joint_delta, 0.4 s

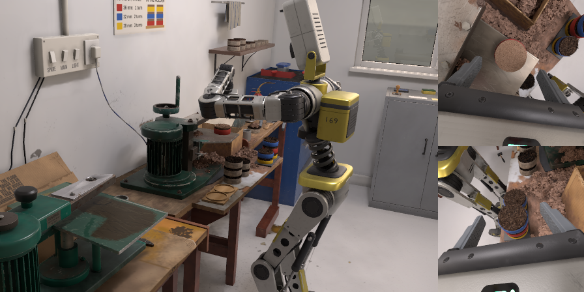R joints 32 80 -47 86 139 -91 71, 327 -346 934, -22 82 -53, 96 26 0, 100. L joints 82 9 -70 89 78 -94 15, 451 -58 1027, 12 -23 -97, -88 -47 0, 100. Torso joints 418. Base. Camera -474 1751 1518, 44 -85 -30, -88 -47 5

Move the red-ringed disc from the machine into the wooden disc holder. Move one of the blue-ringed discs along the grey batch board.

R496506498495493498492500 L497486495483497504492500 B500500500
